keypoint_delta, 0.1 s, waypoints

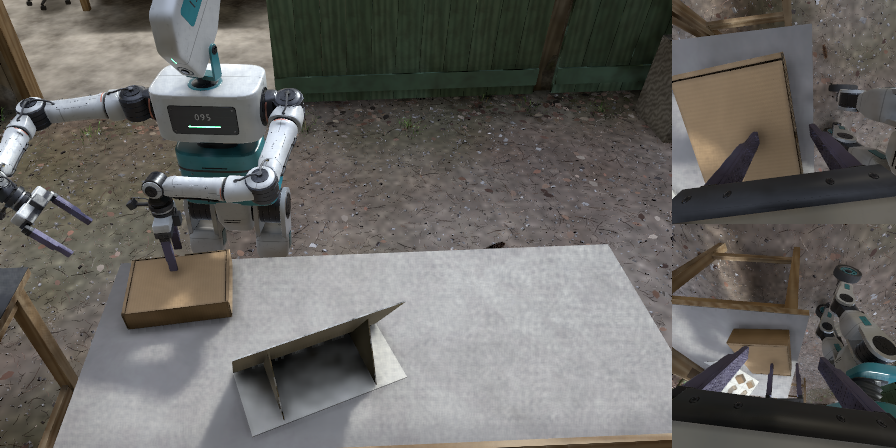R -784 1062 1159, 67 74 -4, 5 0 100, 128. L -518 1159 1166, 1 100 -8, -12 9 99, 92. Base. Camera 2045, -1 66 75, 100 2 0

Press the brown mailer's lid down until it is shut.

R501500500499500500499502500 L500492499500500501500501501 B500500500
